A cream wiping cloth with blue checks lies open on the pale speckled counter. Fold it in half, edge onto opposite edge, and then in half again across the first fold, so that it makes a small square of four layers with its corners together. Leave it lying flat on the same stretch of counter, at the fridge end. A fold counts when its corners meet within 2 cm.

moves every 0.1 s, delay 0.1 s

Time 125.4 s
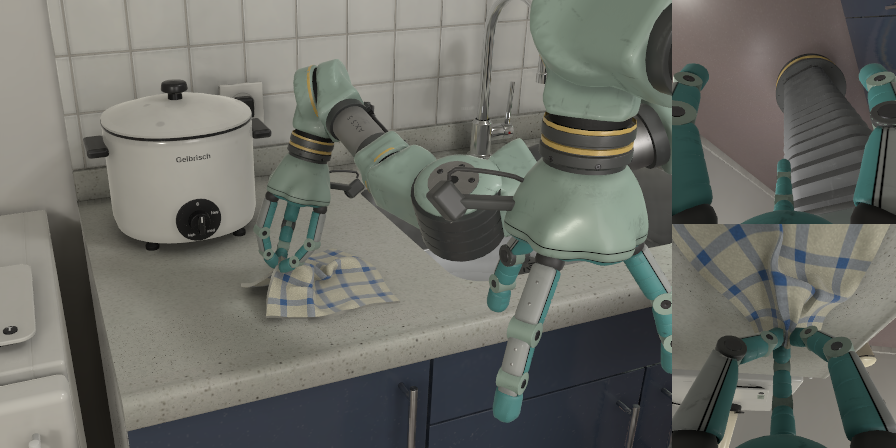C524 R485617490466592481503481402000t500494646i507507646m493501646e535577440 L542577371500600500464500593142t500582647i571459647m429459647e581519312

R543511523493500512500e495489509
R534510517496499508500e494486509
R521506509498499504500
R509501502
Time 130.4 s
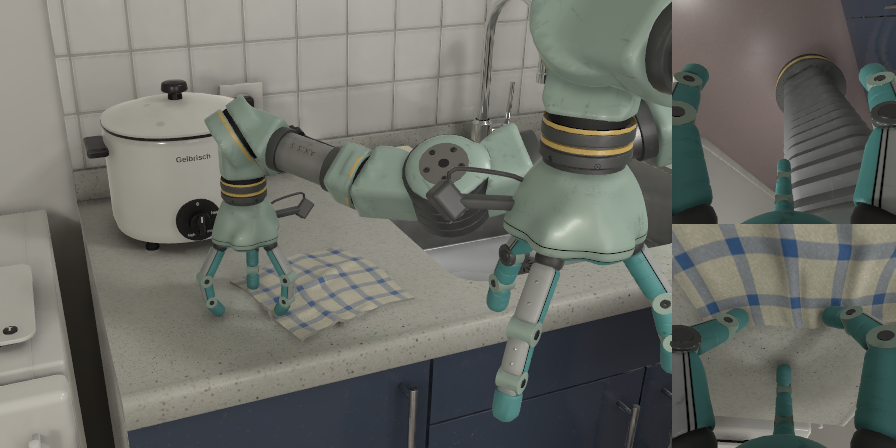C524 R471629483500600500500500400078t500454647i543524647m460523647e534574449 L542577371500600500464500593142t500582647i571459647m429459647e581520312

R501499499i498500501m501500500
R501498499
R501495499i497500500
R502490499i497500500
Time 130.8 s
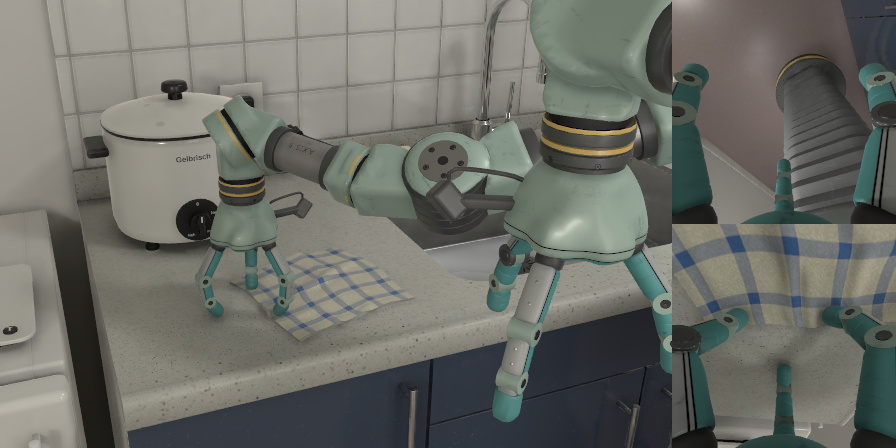C524 R471629483500600500500500400078t500454647i542524647m460523647e534574450 L542577371500600500464500593142t500582647i571459647m429459647e581520312

R504479500i497499500
R506469501i499499500
R506473501i500499499
R504484500
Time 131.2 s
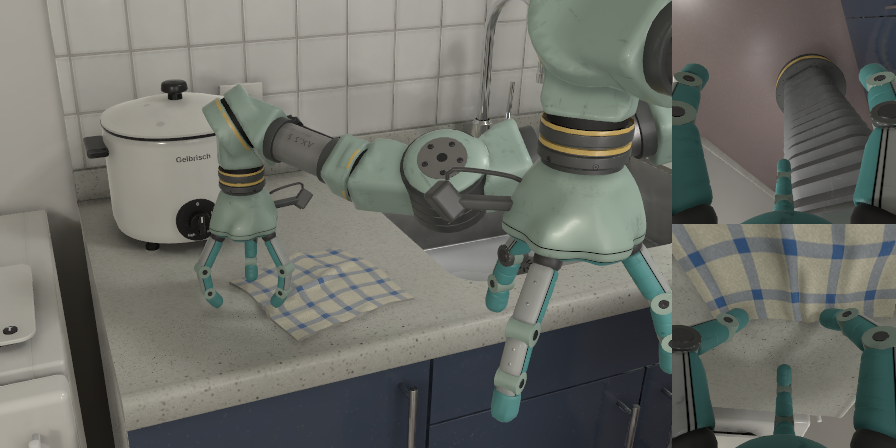C524 R472623483500600500500500400076t500454647i539523647m460523647e533571447 L542577371500600500464500593142t500582647i571459647m429459647e581519312

R503494499
hold
hold
hold
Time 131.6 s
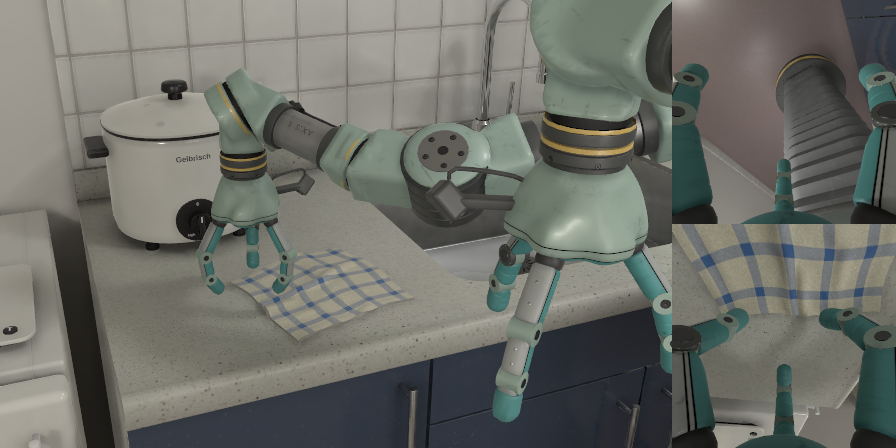C524 R472621483500600500500500400076t500454647i540523646m460523647e533570447 L542577371500600500464500593142t500582647i571459647m429459647e581519312

R505497495500516500500t500508500i493496500m507496500
R509497490500532500500t500512500i490494500m510494500
R511498486500544500500t500512500i490494500m510494500
R512498485500547500500t500512500i490494500m511494500
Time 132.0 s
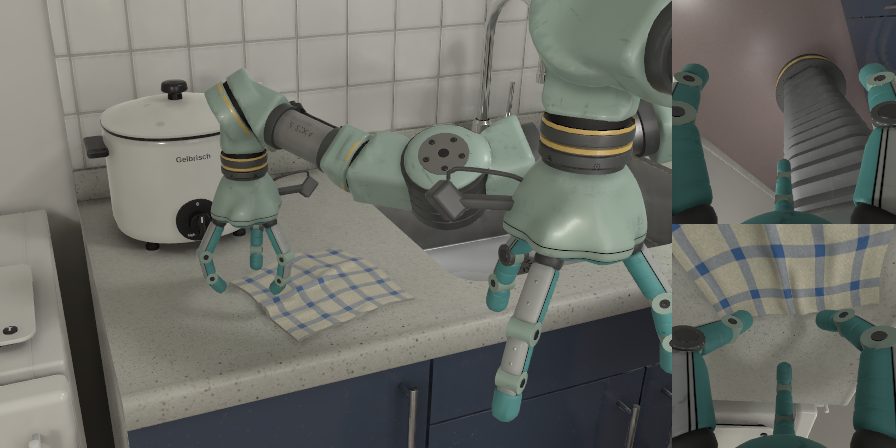C524 R473620481500600500478500402060t500463647i533519646m467519647e533572444 L542577371500600500464500593142t500582647i571459647m429459647e581519312

R512498484500548500500t500504499i496498499m504497499
R512498485500548500500t500514495i483490494m517490493
R511497485500548500500t500503500i496498500m503498500
R511497485500548500500t500509497i489494496m512493496
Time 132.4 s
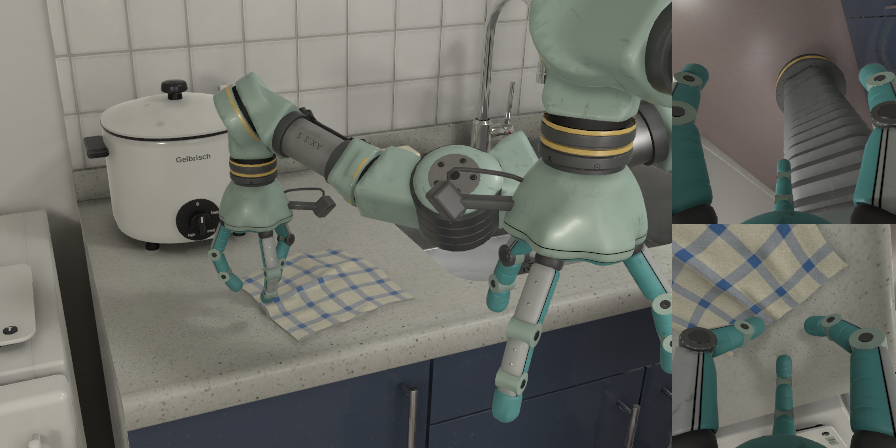C524 R476620476500600500429500430032t500475644i521512644m480512644e535576438 L542577371500600500464500593142t500582647i571459647m429459647e581519312

R511497485500548500500t500496502i504502503m496502503
R512498485500548500500t500497502m496502502
R512498485500548500500
R512498485500548500500e506506487
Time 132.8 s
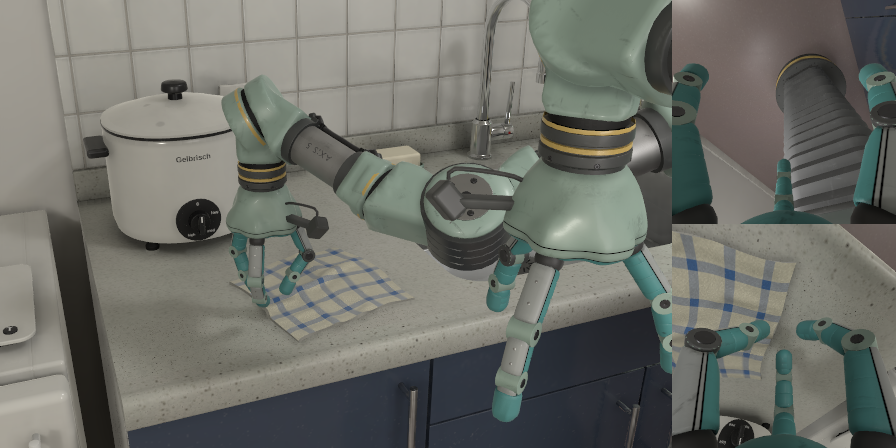C524 R480620471500600500402500480035t500474646i522512646m478512646e538579433 L542577371500600500464500593142t500582647i571459647m429459647e581519312

R511497485500548500500e505503486
R510497486500545500500e504498484
R508498490500532500500e502497488
R505498494500517500500
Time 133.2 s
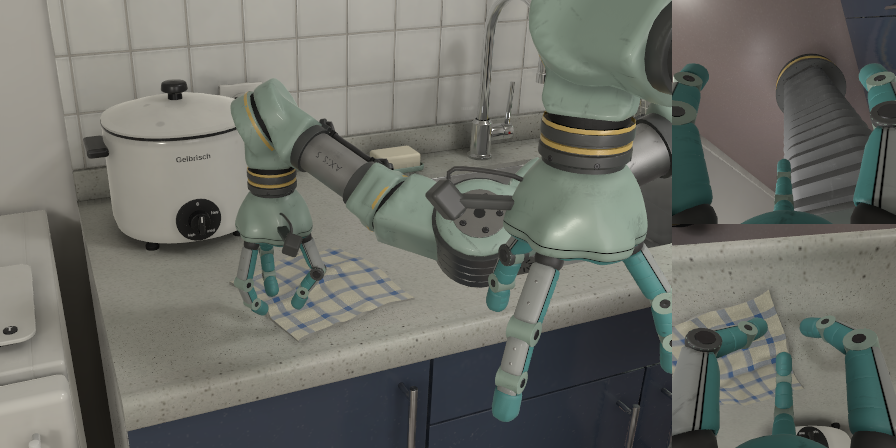C524 R483620466500600500406500534037t500473647i523513647m477513646e539579427 L542577371500600500464500593142t500582647i571459647m429459647e581519312

hold
hold
hold
R501508501
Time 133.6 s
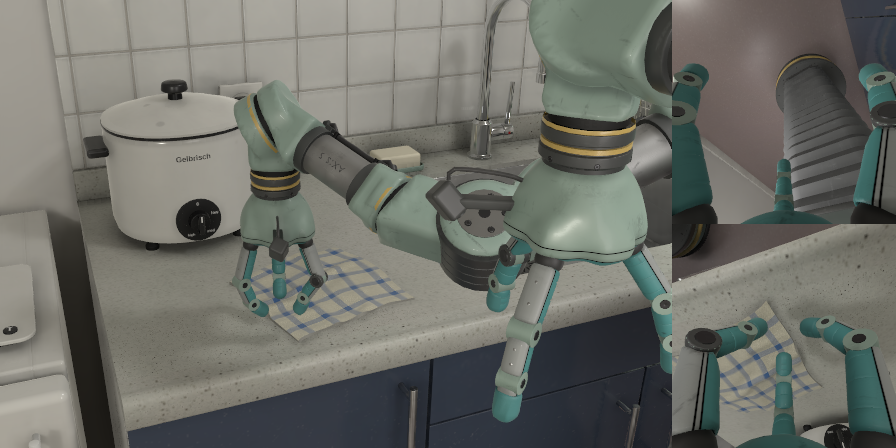C524 R483620465500600500410500543037t500473647i523513647m477513646e540579427 L542577371500600500464500593142t500582647i571459647m429459647e581519312

R500517502
R501521503
R501518503
R501514501499500501500
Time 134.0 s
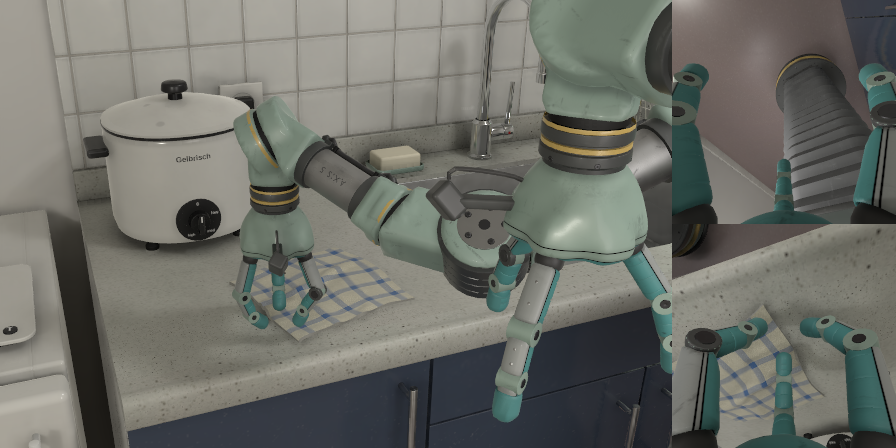C524 R483627466500600500409500542037t500473647i523513647m477513646e541584429 L542577371500600500464500593142t500582647i571459647m429459647e581519312

R501512500
hold
hold
hold
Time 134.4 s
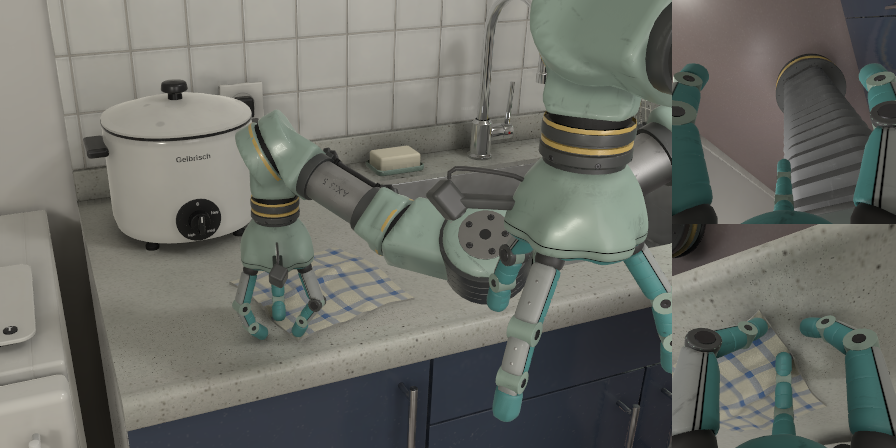C524 R483629466500600500409500542037t500474647i523513647m477513646e541586430 L542577371500600500464500593142t500582647i571459647m429459647e581519312

hold
R503502500t500504500i496498500m503499500
R503502500501500499500t500505500m504498500
R504502500t500505500i496498500
R504502500t500504500i496498500m503498500
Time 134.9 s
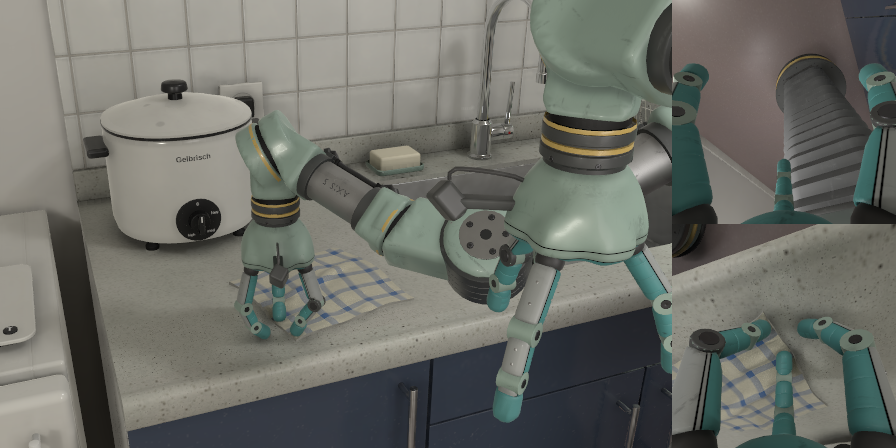C524 R483629466500600500409500542029t500478646i520511647m480512646e541586430 L542577371500600500464500593142t500582647i571459647m429459647e581520312

R504502501t500504500i496498500m503498500
Rt500504501i496497500m503498501
R504502502t500504501i496497500m503498501
Rt500504501i496497500m503498501
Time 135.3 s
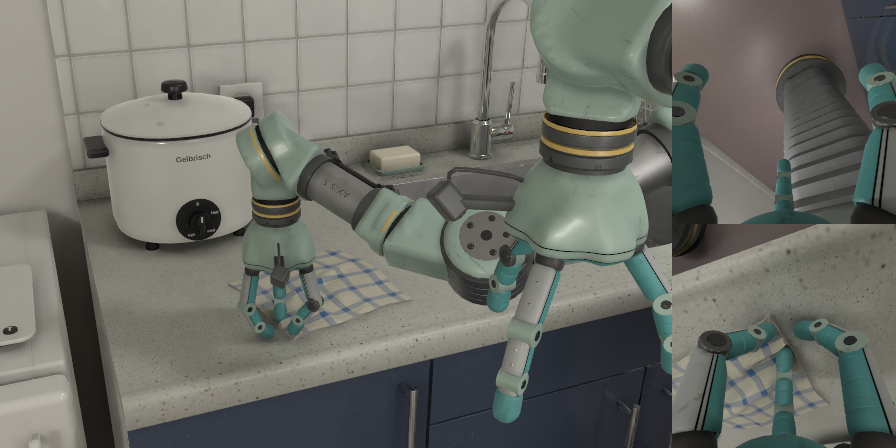C524 R483629467500600500409500542019t500484646i516509647m484510646e542586430 L542577371500600500464500593142t500582647i571459647m429459647e581520312

R504502501t500504500i495498500m504498500
R504502501t500505500i495498500m504497500
R505502501t500504500i495498500m504497500
Rt500504501i495497500
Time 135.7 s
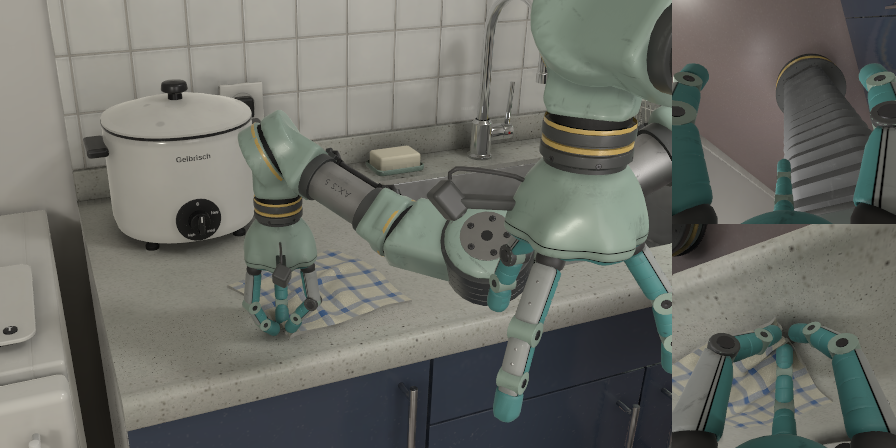C524 R484629467500600500410500543007t500490646i511506647m489507646e542586430 L542577371500600500464500593142t500582647i571459647m429459647e581520312

Rt500504501i495497500m503498501
Rt500504501i495497500m503498501
Rt500505500i495497499m504497500
R503500502499500501500t500506499i494496499m500498499
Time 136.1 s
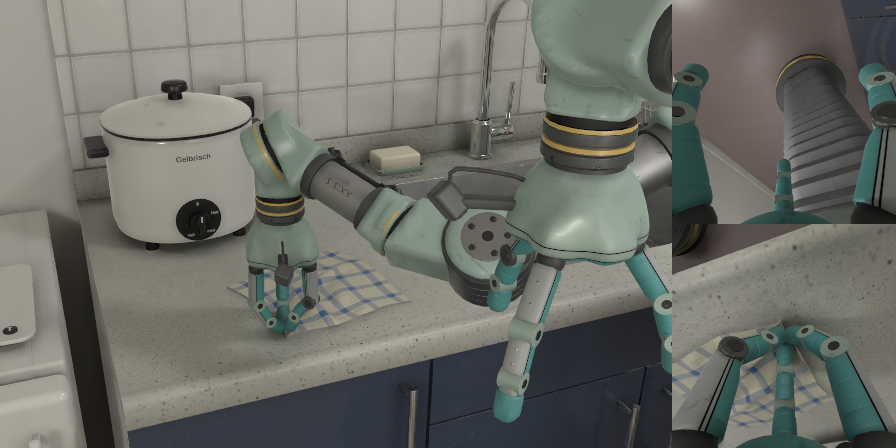C524 R484629467500600500410500543001t500494648i507504648m491507648e542586430 L542577371500600500464500593142t500582647i571459647m429459647e581519312

R508485508494503508500t500501499i494496499
R513468515488506516500t500503498i497498498m503497498
R517454520484508523500t500515491i483489487m517489489
R520452522483509525500t500527483i471482473m530482477e488463488
